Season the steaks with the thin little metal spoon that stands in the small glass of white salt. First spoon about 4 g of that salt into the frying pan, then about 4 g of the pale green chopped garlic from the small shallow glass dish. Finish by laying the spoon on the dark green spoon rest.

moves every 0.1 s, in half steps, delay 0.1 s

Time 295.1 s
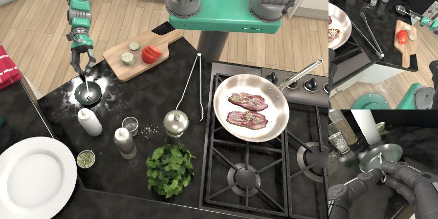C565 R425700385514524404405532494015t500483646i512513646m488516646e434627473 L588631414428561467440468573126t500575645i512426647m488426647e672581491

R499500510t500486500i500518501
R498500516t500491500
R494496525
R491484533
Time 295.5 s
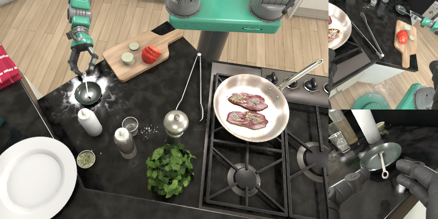C565 R424700388514524404405532494039t500472646i512527647m488528646e434627476 L588631414428561467440468573126t500575645i512426647m488426647e672581491

R492470537
R493452535e520460524
R493436529e530450519
R494422521e536442517
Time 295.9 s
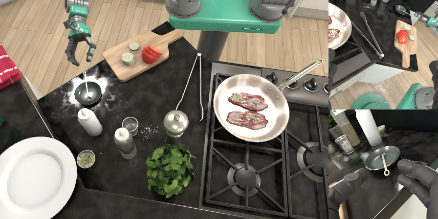C565 R422688396514524404405532494040t500471646i512528647m488528646e438618481 L588631414428561467439468573126t500575645i512426647m488426647e672581491

R497416514e540440514
R499418510e539444512
R499430506e533454509
R498448502e525468506
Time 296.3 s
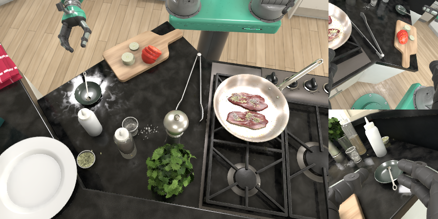C565 R422672398514524404405531494040t500471646i512528647m488528646e446606483 L588631414428561467440468573126t500575645i512426647m488426647e672581491

R500466502
R500486502
R500496500
hold
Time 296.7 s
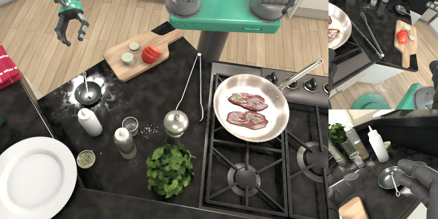C565 R422669398514524404405532494040t500471646i512528647m488528646e448604484 L588631414428561467440468573126t500575645i512426647m488426647e672581491

hold
hold
hold
hold
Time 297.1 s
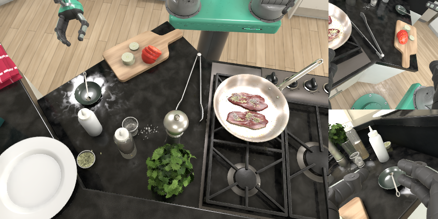C565 R422669398514524404405532494040t500471646i512528647m488528646e448604484 L588631414428561467440468573126t500575645i512426647m488426647e672581491

hold
hold
hold
hold
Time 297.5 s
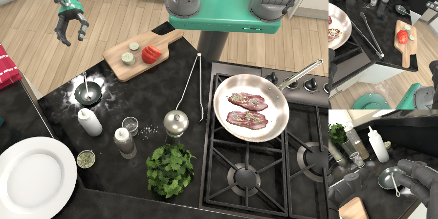C565 R422669398514524404405532494040t500471646i512528647m488528646e448604484 L588631414428561467440468573126t500575645i512426647m488426647e672581491

hold
hold
hold
hold
